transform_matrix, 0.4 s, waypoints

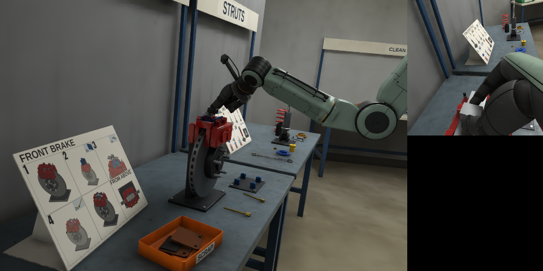R 733 186 1069, 68 21 -71, 34 -94 4, 7, tips 21 38 148, 21 74 150, 9 54 75, -13 52 67. Base. Camera -88 1060 1241, 69 -69 -22, -69 -71 9
matrix: 0.657 0.335 0.675 0.733 0.264 -0.941 0.210 0.186 0.706 0.040 -0.707 1.069; gripper: 0.007; thumb: 0.021 0.038 0.148; index: 0.021 0.074 0.150; middle: 0.009 0.054 0.075; ring: -0.013 0.052 0.067
base: 0.000 0.000 0.000

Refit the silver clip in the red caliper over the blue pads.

matrix: 0.643 0.358 0.677 0.733 0.294 -0.932 0.213 0.187 0.707 0.063 -0.704 1.059; gripper: 0.000; thumb: 0.022 0.046 0.146; index: 0.022 0.065 0.147; middle: 0.009 0.054 0.076
